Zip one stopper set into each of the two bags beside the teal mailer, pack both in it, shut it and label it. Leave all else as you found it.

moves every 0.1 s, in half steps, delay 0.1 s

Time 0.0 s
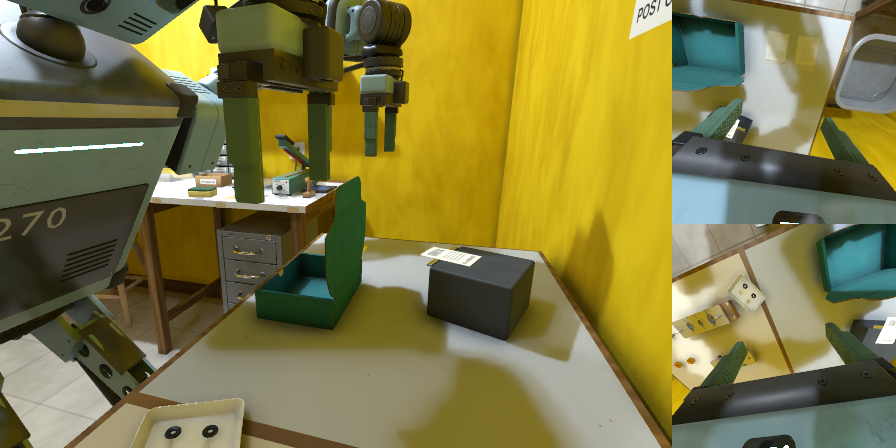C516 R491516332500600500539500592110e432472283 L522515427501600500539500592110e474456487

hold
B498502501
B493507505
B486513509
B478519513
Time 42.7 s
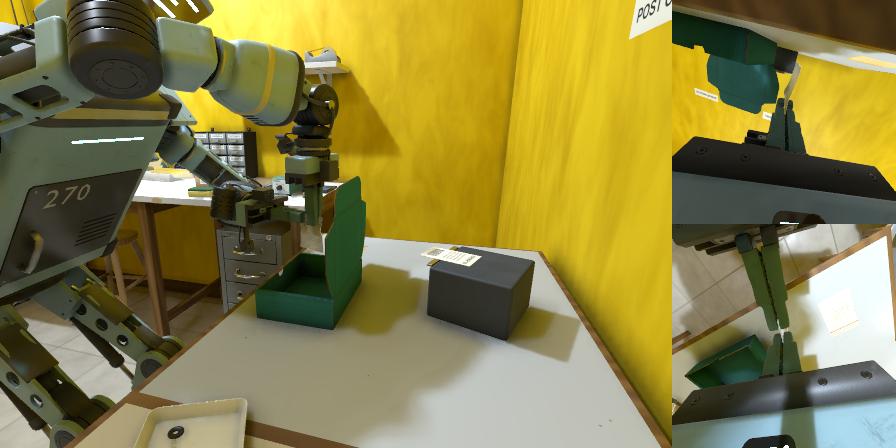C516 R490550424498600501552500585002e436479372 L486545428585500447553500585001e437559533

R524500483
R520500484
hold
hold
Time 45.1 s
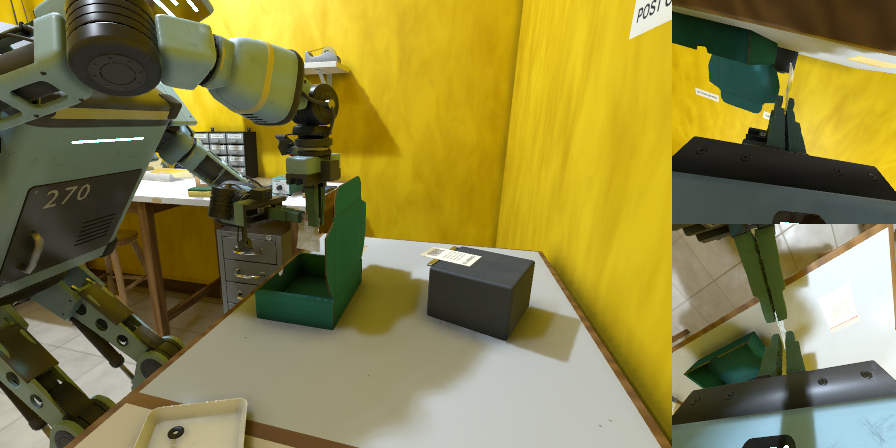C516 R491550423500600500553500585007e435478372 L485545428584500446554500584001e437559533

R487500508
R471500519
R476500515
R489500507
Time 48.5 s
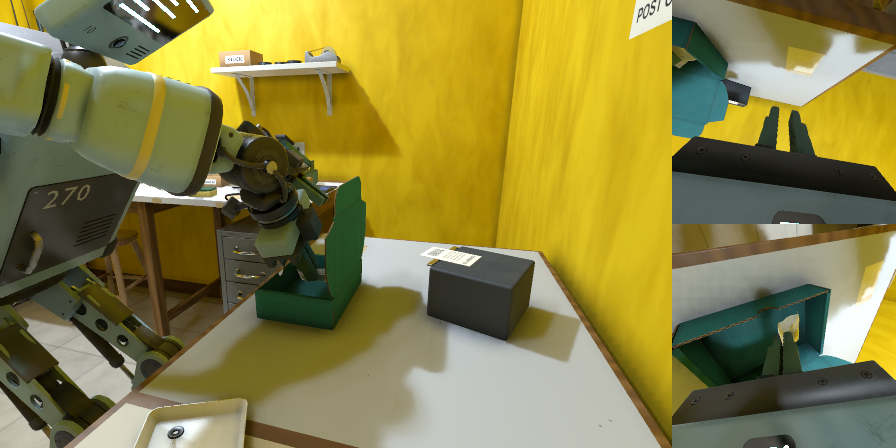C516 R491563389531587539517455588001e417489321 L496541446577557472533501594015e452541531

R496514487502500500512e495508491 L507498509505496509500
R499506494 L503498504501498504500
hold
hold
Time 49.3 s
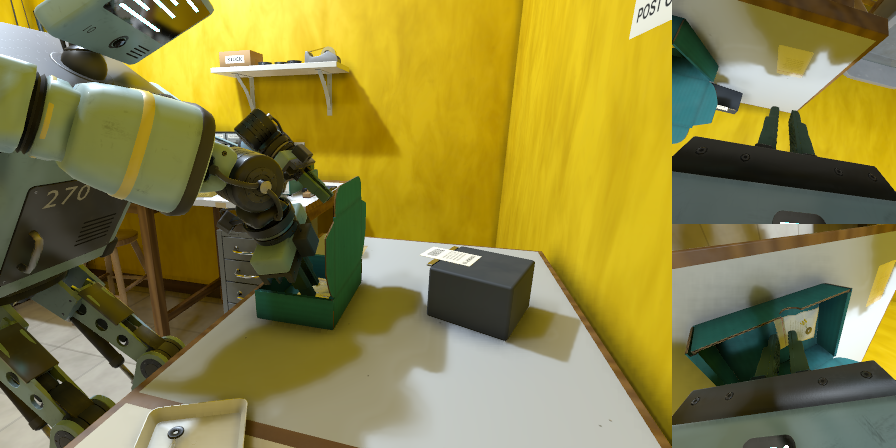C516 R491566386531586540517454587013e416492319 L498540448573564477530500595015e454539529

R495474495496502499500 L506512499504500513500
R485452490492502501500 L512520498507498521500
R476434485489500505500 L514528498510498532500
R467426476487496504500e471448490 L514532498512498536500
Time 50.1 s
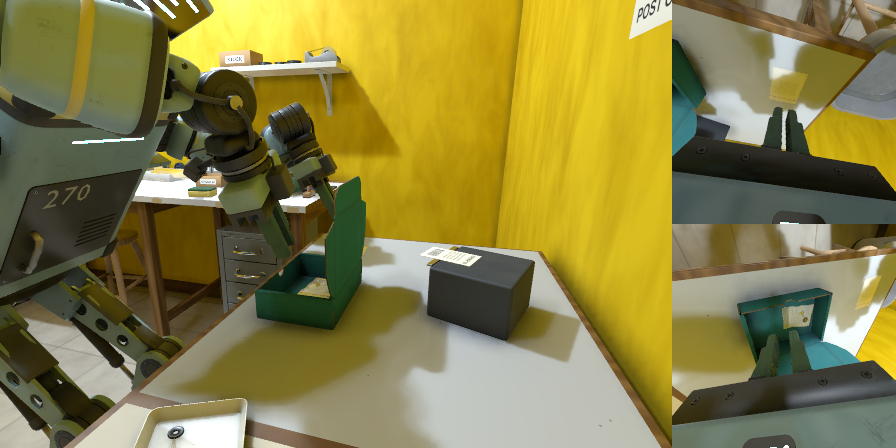C516 R482546377527592530508467594016e406479314 L503550447543589487528501596007e459536520

R478512419487430492500 L516530498511498538500e520460472
R480514417489430489500 L514528498511498538500e518460468
R480514417491428489500 L514528500510498535500e518460466
R480514417494428487500 L512520500509498527500e514466468
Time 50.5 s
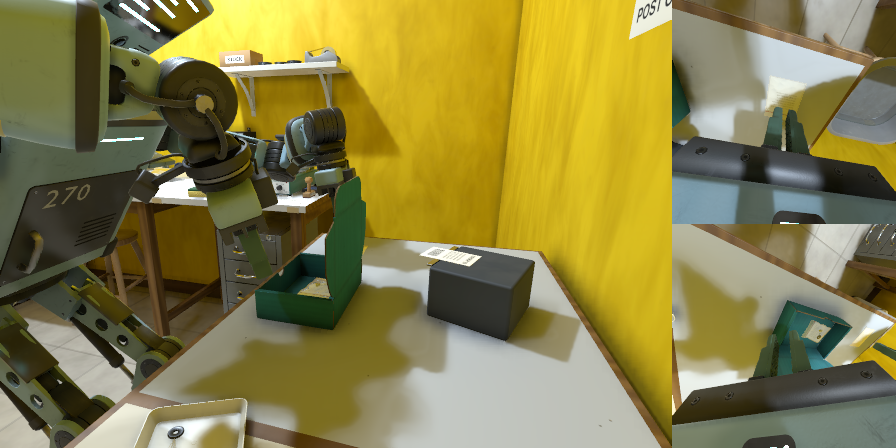C516 R477548359517593533460476588016e399486306 L506557446515599495527500596007e463527513

R480514419494428485500 L508514501506500519500e507480477
R480514419496428485500 L504506499
R478516417498428486500 L502502500
R478514417500428486500 L500500500500500500500
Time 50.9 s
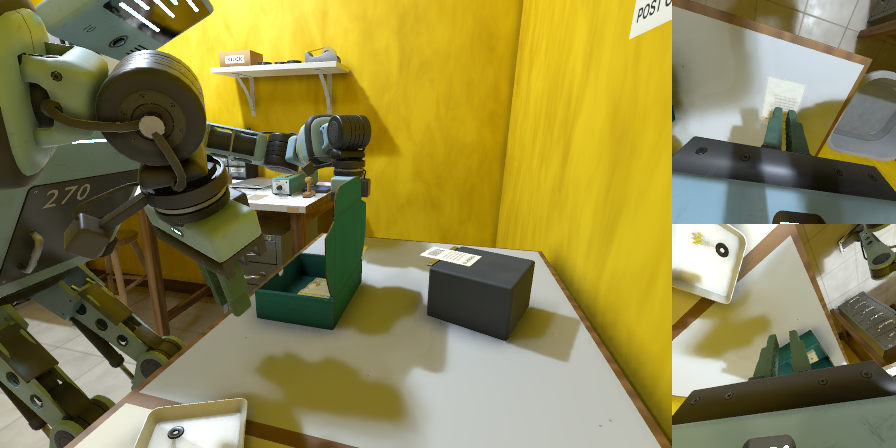C516 R472551341508593537417485554016e393492302 L508560446500600500527500596007e465522508

R480514419502428486500e498514498
R482514421502430486500
R483512427504436486500
R485510446503452490500
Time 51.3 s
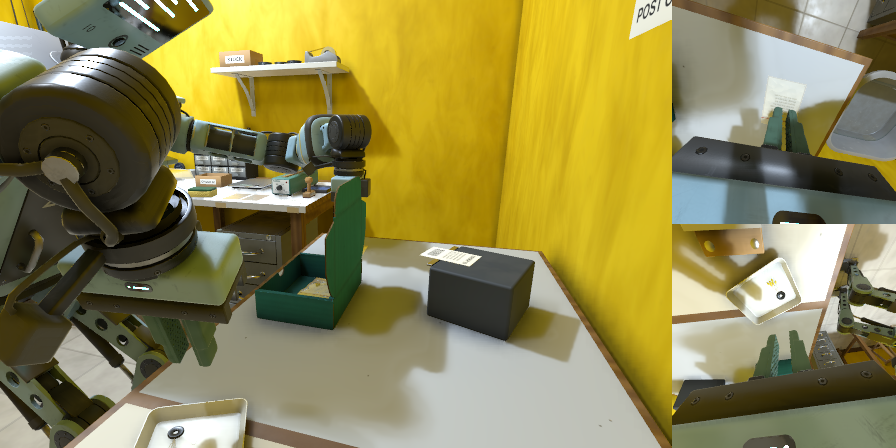C516 R468554323497592540400495504016e392497301 L508560446500600500527500596007e465522508

R490506465501468494500
R496502483
R501500496500496500500
hold
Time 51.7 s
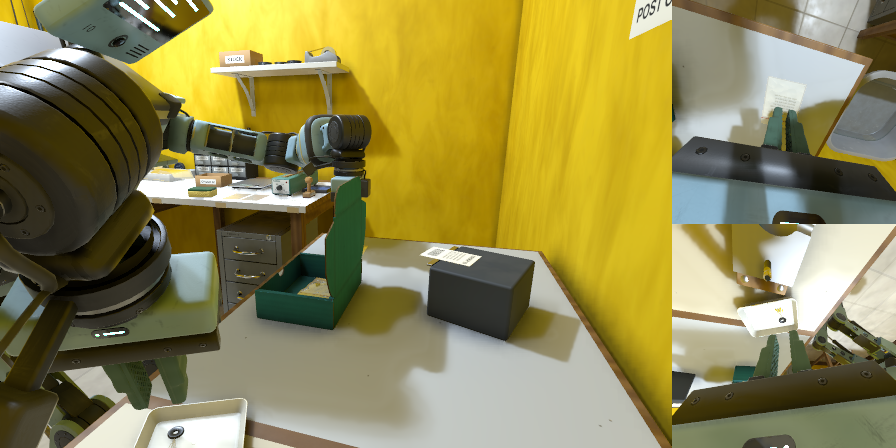C516 R465555314491591540402500478016e394499302 L508560446500600500527500596007e465522508

hold
R500514500498500500500 L500508500
R502530498 L500518502
R504544499500498500500 L502524502
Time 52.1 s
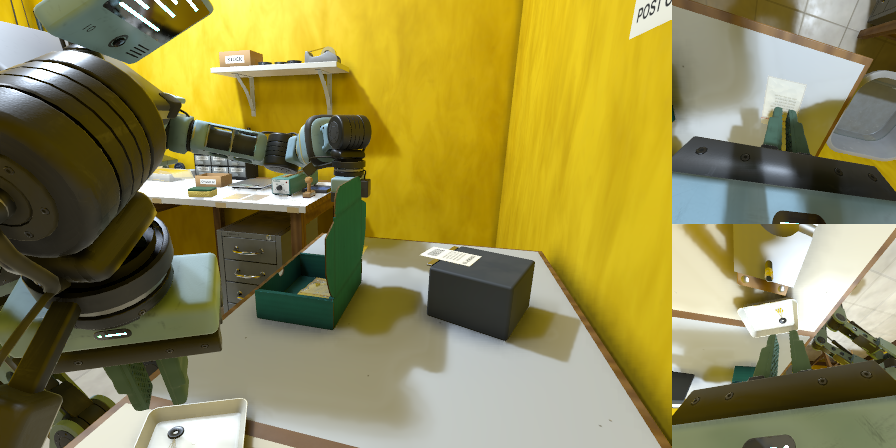C516 R465556314491591540403500477016e394499302 L508560446500600500527500596007e465522508

R504546501e510514503 L502526502
R502540500e508510503 L500522500
R502526500 L500516500
R500516500 L500508500
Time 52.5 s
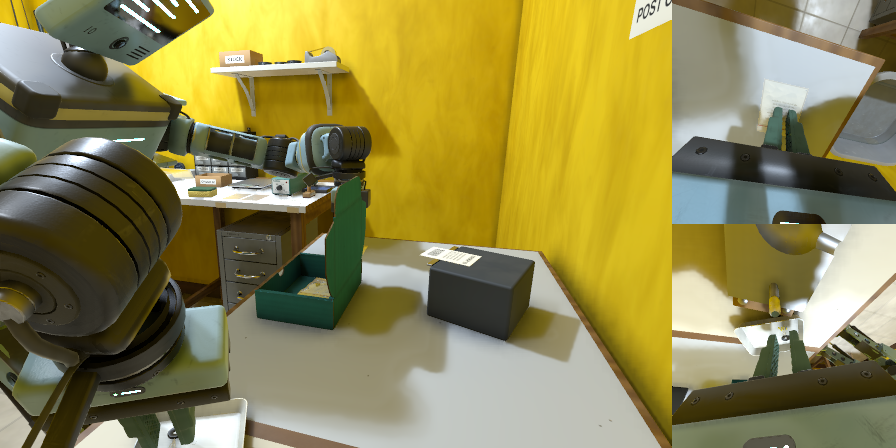C516 R466565314490591540403499477016e396502303 L508566446500600500527500596007e465525509

R500512500 L500508502
L500502500
L500502500500498500497
R500502500500500500492
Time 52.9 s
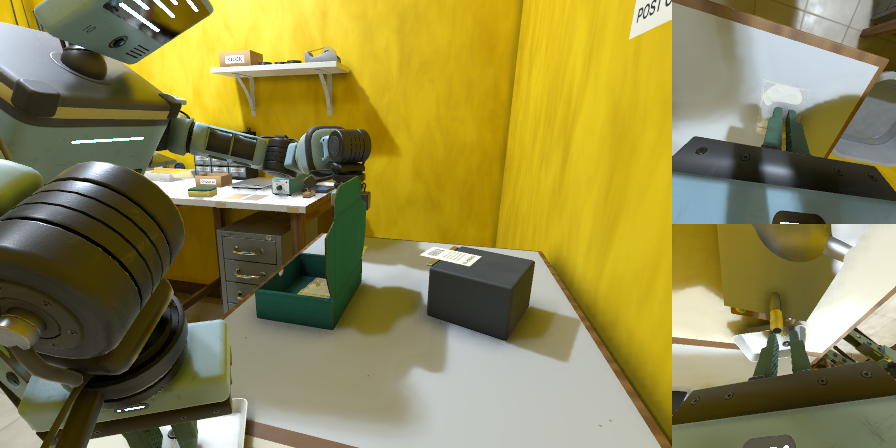C516 R466568314490591540403500477017e396503303 L508567446500600500527500596007e464526509

L500502500500500500508
hold
hold
hold
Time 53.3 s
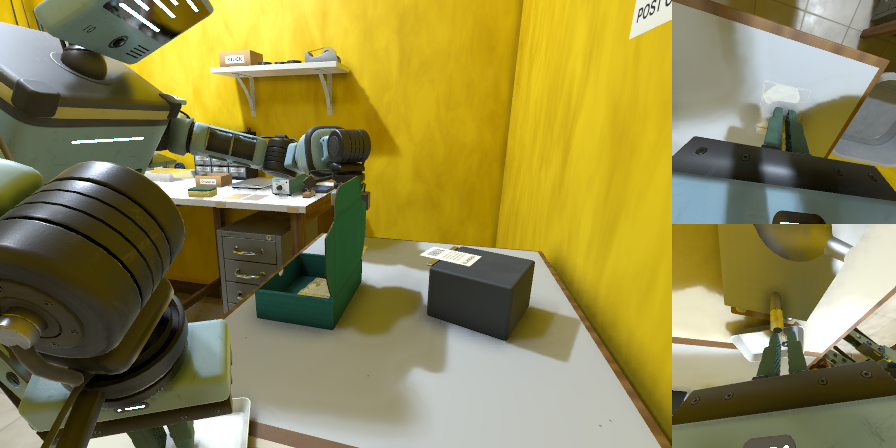C516 R466568314490591540403500477011e396503303 L508567446500600500526500597006e464526509

R500504500500500500497
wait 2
R500492500 L493502495500510500500
R500478502 L485502488500524500500
R500456512500504500500 L474502483500540502500
R498442528500506500500 L467502478500554502500
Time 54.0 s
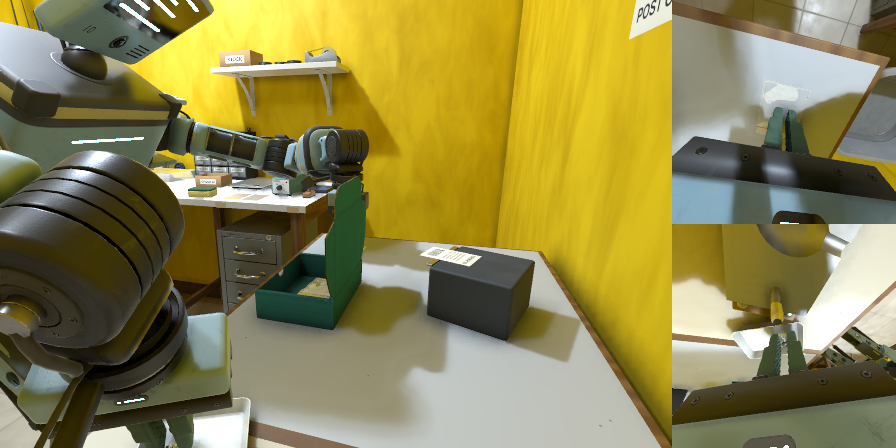C516 R466565314490591540403500477011e396503303 L507567445500600500534500594006e464526509

R499432556500512500500e481468492 L467502478500560500497
R500432583500518500500e481464494 L468502480500562500500e502494498
R499438601502522500500e488470498 L470502482500562500506
R504446609502524500500e496474501 L474502481500562500500
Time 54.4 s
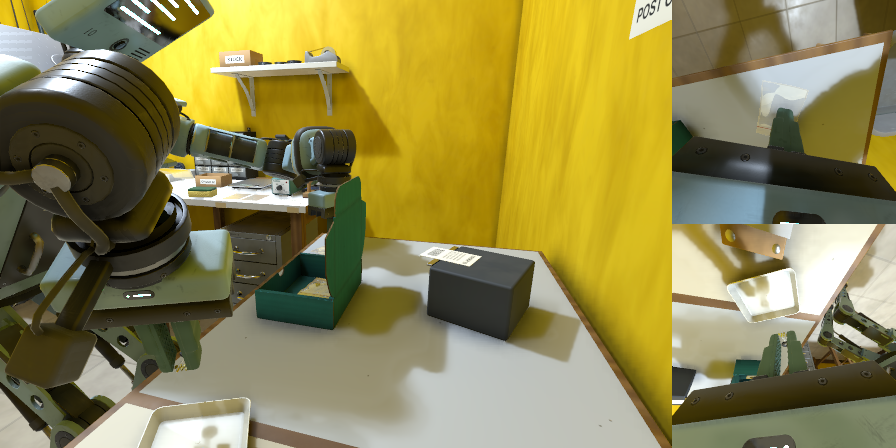C516 R466552326494592540401500486011e392496301 L500567441500600500570500571000e465526508

R502468613502524502500e503482504 L476502483500562502500
R505480620500524500500e515484510 L476502483500562502500
R507490622500524500500e528482518 L478502483498562500500
R507496622502524500500e533478522 L480502483498562500500
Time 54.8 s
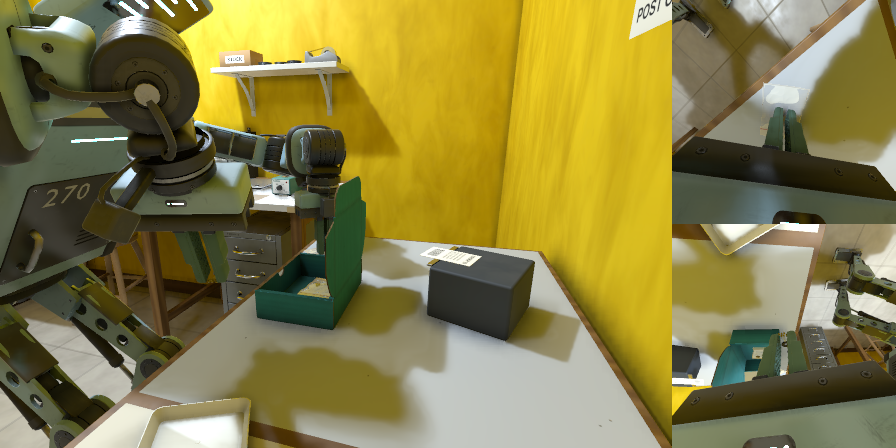C516 R466543351502592540400500504011e393491302 L494567437500600500595500531005e465524507

R507504620502524500500 L486502484500560500500
R509518616502524500500 L490502485500560500500
R517540607502524500500e557494542 L493502489500558502500
R522558600502522500500e562500548 L497500492500554502500
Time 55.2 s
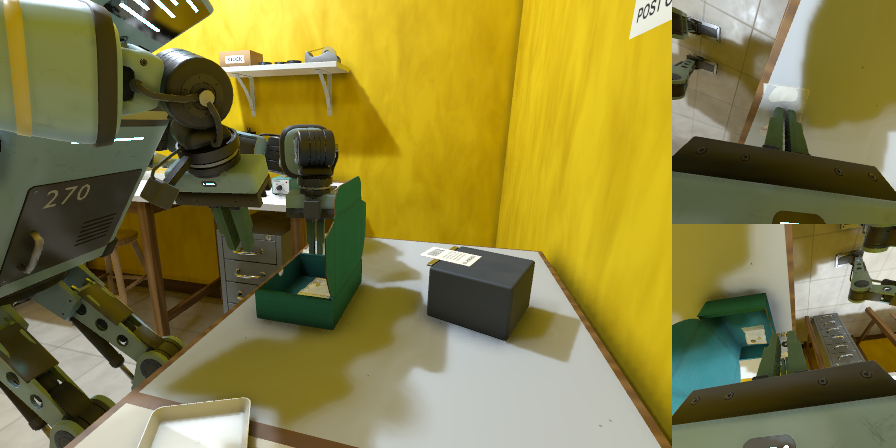C516 R468544377509591539402500522011e402488308 L491567433500600500599500485005e465524505

R521568585500520500500e558508548 L499498494500540500500
R519572571500518500500e554516547 L499494496498524500500
R513566544500512500500 L498486498
R508552519500506498500 L499480496494502503540
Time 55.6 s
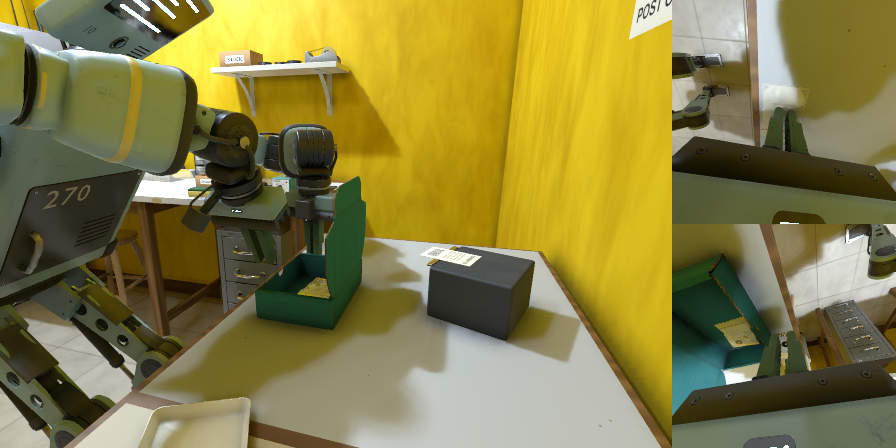C516 R472559397514592538407500536011e415489319 L490567432500600500589500455005e466523505

R501538504 L493486489483500508540
R500526498 L488490482472500515540
R500512498500500500500 L484494480463500520539
R502504498 L483494478457498523500
